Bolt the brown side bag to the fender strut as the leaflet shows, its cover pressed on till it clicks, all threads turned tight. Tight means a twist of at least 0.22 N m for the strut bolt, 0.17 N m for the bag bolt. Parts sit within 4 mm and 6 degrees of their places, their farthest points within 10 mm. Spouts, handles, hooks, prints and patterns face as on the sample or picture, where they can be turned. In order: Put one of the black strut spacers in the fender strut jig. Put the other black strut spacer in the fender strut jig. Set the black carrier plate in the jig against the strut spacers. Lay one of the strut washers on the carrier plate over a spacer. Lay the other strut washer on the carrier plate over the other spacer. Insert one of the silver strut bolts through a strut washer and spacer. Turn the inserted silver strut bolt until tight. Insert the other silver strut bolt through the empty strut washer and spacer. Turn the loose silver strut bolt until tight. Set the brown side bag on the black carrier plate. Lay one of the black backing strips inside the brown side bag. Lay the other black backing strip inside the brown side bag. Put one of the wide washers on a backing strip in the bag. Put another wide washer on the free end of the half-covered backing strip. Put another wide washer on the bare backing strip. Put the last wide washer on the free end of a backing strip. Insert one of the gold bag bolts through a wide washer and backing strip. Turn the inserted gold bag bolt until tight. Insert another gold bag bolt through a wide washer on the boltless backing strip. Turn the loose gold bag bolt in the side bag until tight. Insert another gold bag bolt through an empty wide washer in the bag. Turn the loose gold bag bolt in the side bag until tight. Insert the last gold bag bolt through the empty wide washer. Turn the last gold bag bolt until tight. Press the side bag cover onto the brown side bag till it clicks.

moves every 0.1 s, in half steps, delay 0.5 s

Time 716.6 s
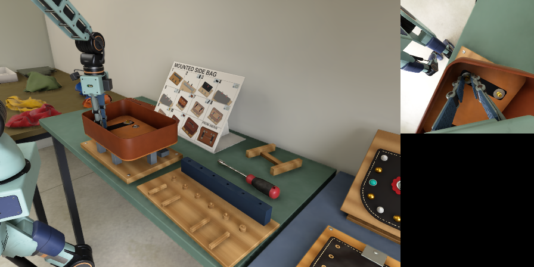C523 R413590478499600500494500600020e388467413

hold
hold
R500500500500502500488
hold
hold
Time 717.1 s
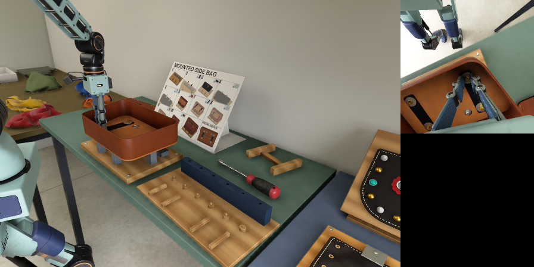C523 R413590478499600499441500581020e390467413

hold
R500500500500506500500
R500502500500544500497
R500502500500586500500
R500502500500602500500
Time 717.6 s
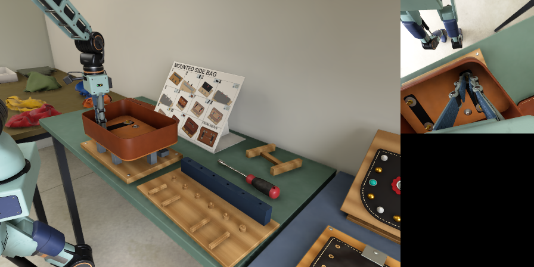C523 R413590478499600500441500581010e389467413

R500502500500608500500
R500502500499606499500
R500502500499606499500
R500502500499606499500
R500502500500606500500
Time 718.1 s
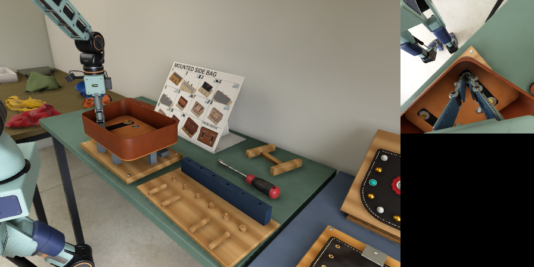C523 R413590478499600500470500595010e389467413

R501502501500606500500
R501502501499608499500
R501502501499608499500
R501502501501608499500
R501502501501608499500
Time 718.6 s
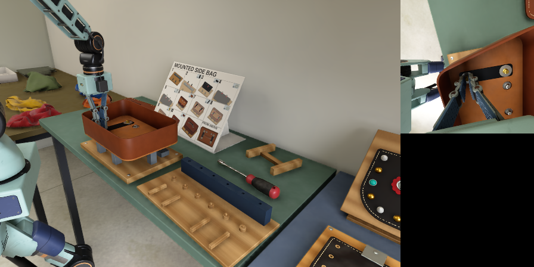C523 R413590478500600499572501570010e387467414

R501502501499608499500
R501500501499606499500
R501500501501606499500
R501500501501606499500
R501500501500608500500
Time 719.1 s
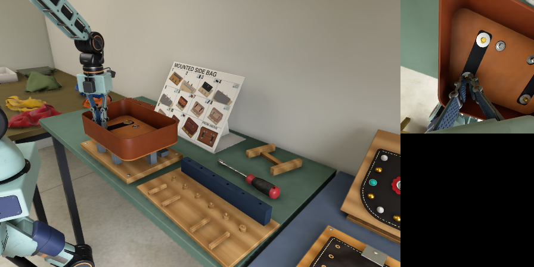C523 R413590478499600499597500476010e386466414

R503500500499608499500
R503500500499608499500
R503500500500608497500
R503500500500606497500
R503500500500606500500
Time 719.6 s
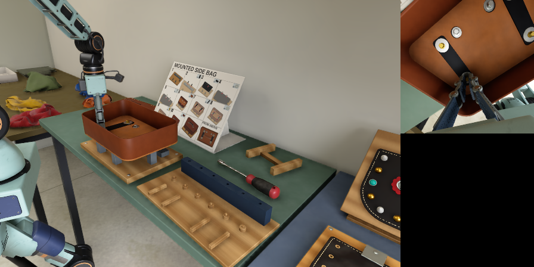C523 R413590478499600499532499405010e385466415

R503500500500606500500
R501500499499608499500
R501500499500598497500
R501500499500560497500
R501500499500522500500
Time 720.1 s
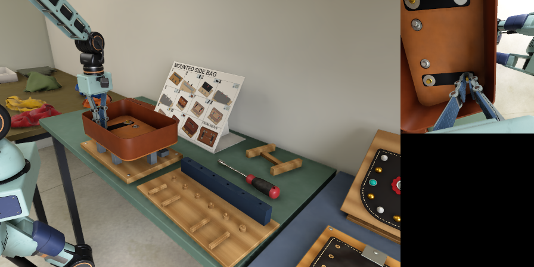C523 R413590478499600499437499423010e384466415

hold
hold
R501500499499500499510
hold
hold
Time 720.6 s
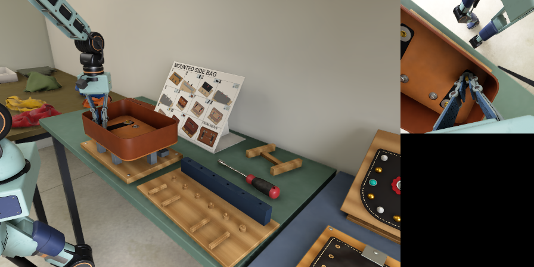C523 R413590478499600500401499489010e384466415

hold
R499500501500492500500
R499500501500454500500
R500500500501414501500
R500500500501396501500
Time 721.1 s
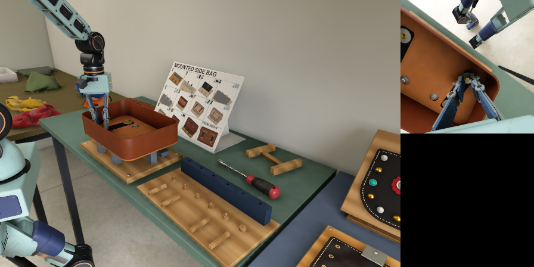C523 R413590478499600499400499490018e384466415

R500500500500394500500
R500500500501394499500
R500500500501394501500
R500500500501392501500
R500500500500392500500
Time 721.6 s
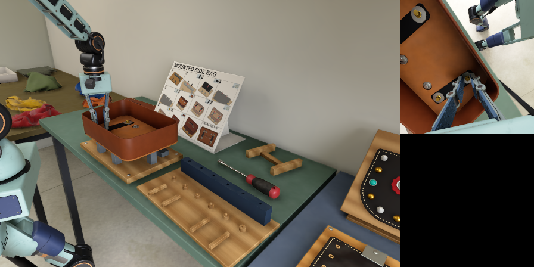C523 R413590478499600500414499449020e384466415

R500500500500394500500
R500500500501394501500
R500500500501392501500
R500500500501394499500
R500500500501392499500
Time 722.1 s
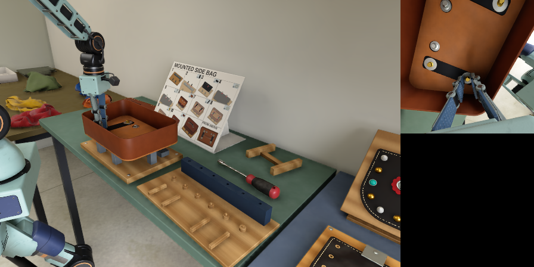C523 R413590478499600500497500400020e385466415

R500500500500392500500
R500500500500394500500
R500500500501394501500
R500500500501394501500
R500500500500394500500
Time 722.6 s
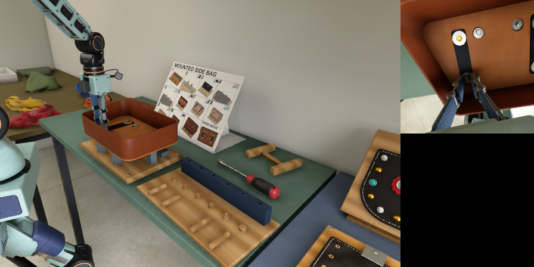C523 R413590478499600501576501435020e385466414

R500502500501392499500
R500502500501392501500
R500500500501392501500
R500500500501394499500
R500500500501394499500
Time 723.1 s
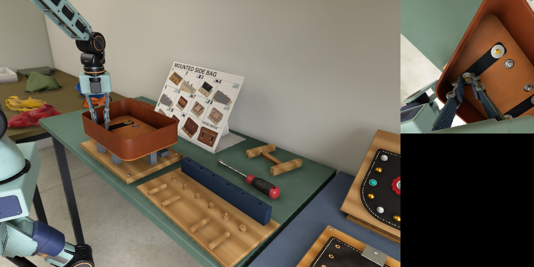C523 R413590478498600500592502540020e387467414

R500500500500392500500
R500500500501394501500
R500500500501400501500
R500500500500438500500
R500500500500478500500
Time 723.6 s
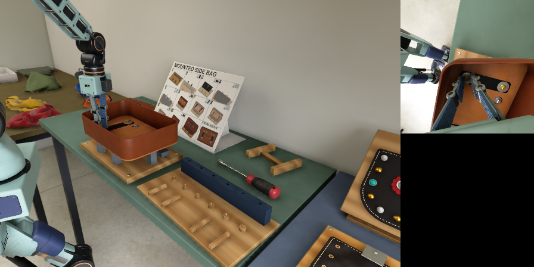C523 R413590478498600500516500599020e388467414

hold
hold
R500500500500500500480
hold
hold
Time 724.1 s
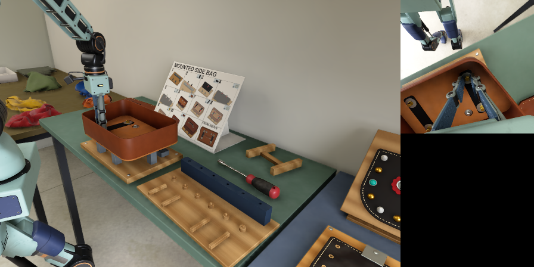C523 R413590478498600499442500581020e390467413

hold
hold
hold
R500500500501504499500
R500500500501516499500
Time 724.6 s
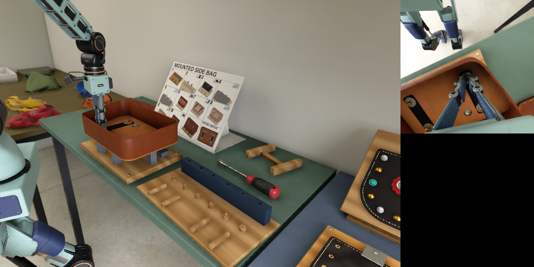C523 R413590478498600499441499581010e390467413

R500500500503534497500
R501500501500564497500
R501500501499588499500
R501500501500600500500
R501500501500604500500
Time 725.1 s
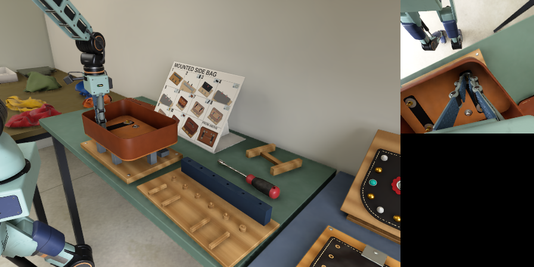C523 R413590478498600500442499582009e389467413

R501500501500604500500
R501500501500604500500
R501500501500604500500
R501500501500604500500
R501500501500604500500
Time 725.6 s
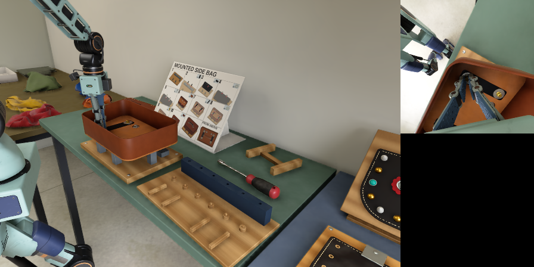C523 R413590478500600500512500599009e388467413

R501500501500604500500
R501500501500604500500
R501500501500606500500
R501500501500604500500
R501500501500604500500
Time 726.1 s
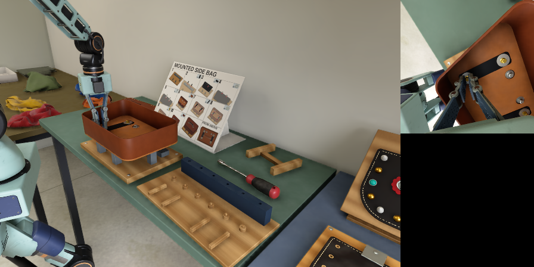C523 R413590478499600500589501545009e387467414

R501500501500604500500
R501500501500602500500
R501500501500604500500
R501500501500604500500
R501500501500604500500
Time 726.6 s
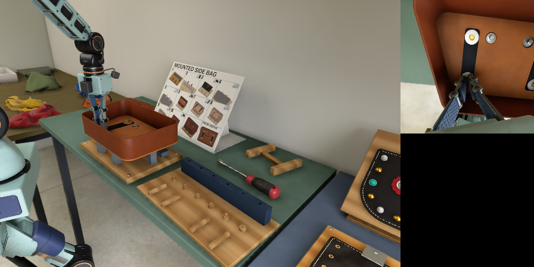C523 R413590478499600500587501451009e386466414

R501500501500604500500
R501500501500604500500
R501500501500606500500
R501500501500604500500
R501500501500604500500
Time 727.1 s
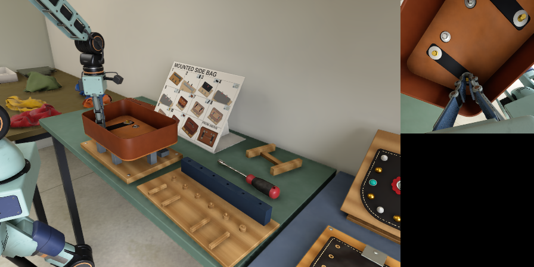C523 R413590478499600500508500400009e385466415

R501500501500604500500
R501500501500596500500
R501500501500560500500
R501500501500522500500
hold
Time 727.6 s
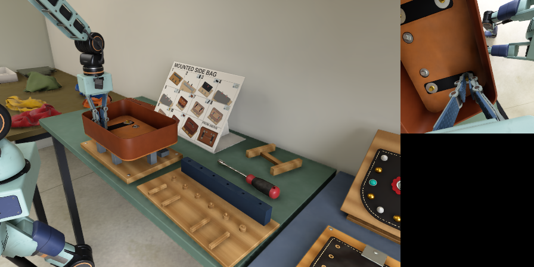C523 R413590478499600500421499438009e384466415

hold
R501500501500498500510
hold
hold
hold
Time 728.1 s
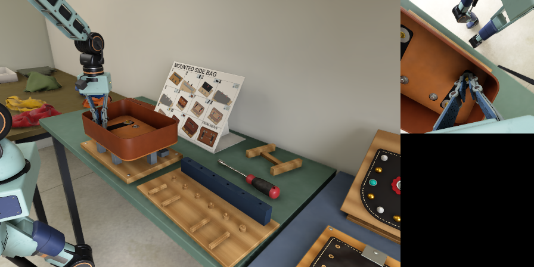C523 R413590478499600501401499490009e383466415

R499500499500492500500
R499500499500456500500
R500500500500416500500
R500500500501398499500
R500500500501394499500
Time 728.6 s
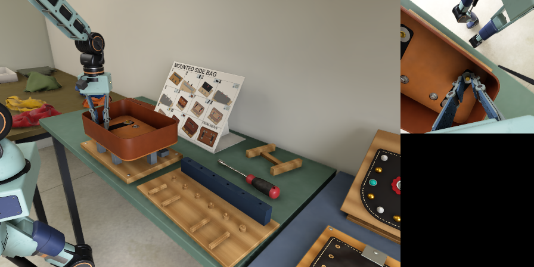C523 R413590478499600501401499490020e383466415

R500500500500394500500
R501500501500394500500
R500500500500394500500
R499500499500392500500
R500500500500394500500
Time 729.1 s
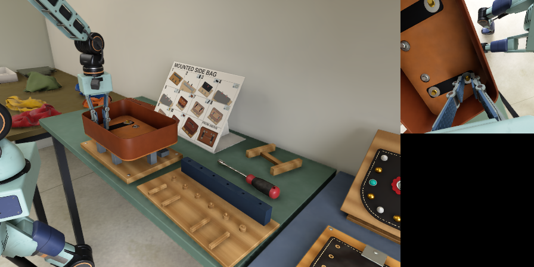C523 R413590478499600501426500433020e384466415

R500500500500394500500
R500500500500394500500
R500500500500392500500
R500500500500394500500
R501500499500396500500
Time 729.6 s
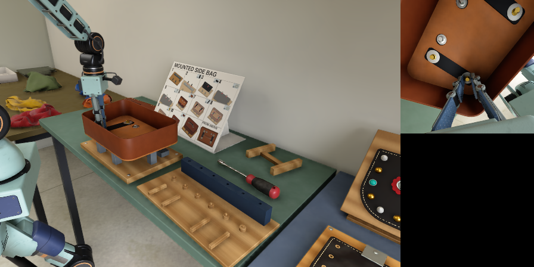C523 R413590478499600501517501401020e385466415

R500500500500394500500
R500500500500394500500
R500500500500394500500
R500500500500394500500
R500500500500394500500
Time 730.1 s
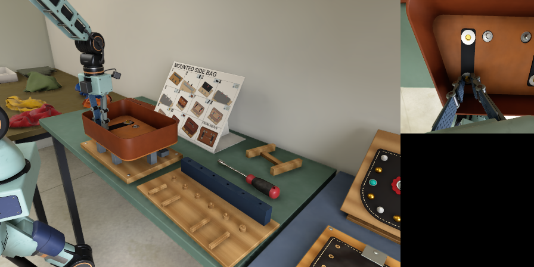C523 R413590478499600500592501462020e386466414

R500500500501394501500
R500500500503392500500
R500500500501392499500
R500500500500394500500
R500500500500394500500
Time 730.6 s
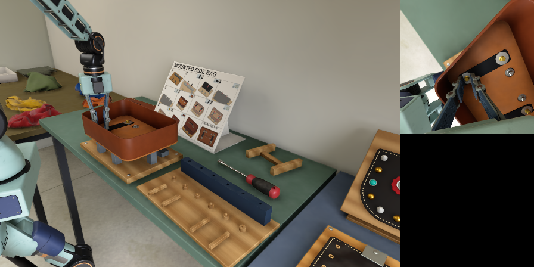C523 R413590478499600500582501557020e387467414

R500500500501394499500
R499500499501400499500
R500500500500438500500e510502496
hold
R500500500500498500500
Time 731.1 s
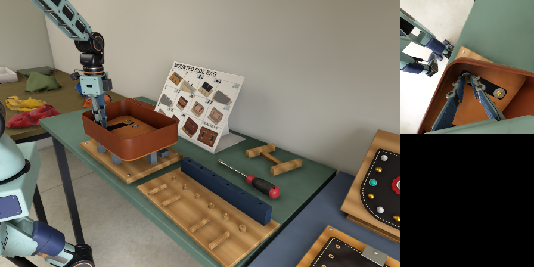C523 R413590478499600500495500600020e388467413

hold
R500500500500500500480
hold
hold
hold
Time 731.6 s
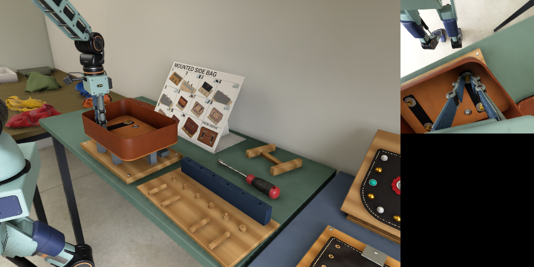C523 R413590478499600500441499581020e389467412

hold
hold
R500500500500508500500
R500500500500544500500
R500500500500582500500
